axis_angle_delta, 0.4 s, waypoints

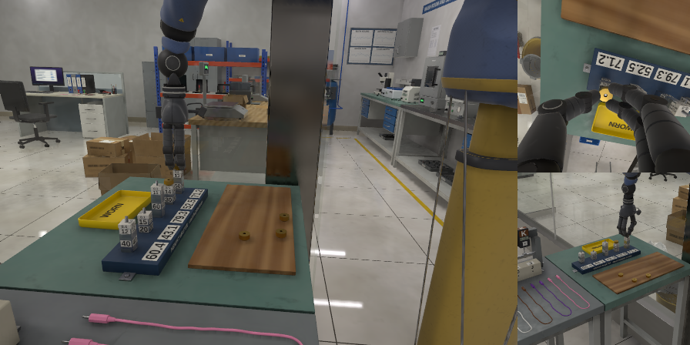R -264 -956 119, 0 0 -100, 100 -2 0, 10, tips 0 -17 176, 15 17 178, -15 15 177. Base. Camera 629 -837 373, -94 12 -31, 12 99 3

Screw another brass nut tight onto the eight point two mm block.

position: 0.0 0.0 0.0; rotation: 0.00 0.00 -1.00 25.9; gripper: 0.0; thumb: 0.0 2.1 -1.0; index: 0.0 -2.0 -0.8; middle: 0.0 -1.7 -0.7
base: 0.0 0.0 0.0
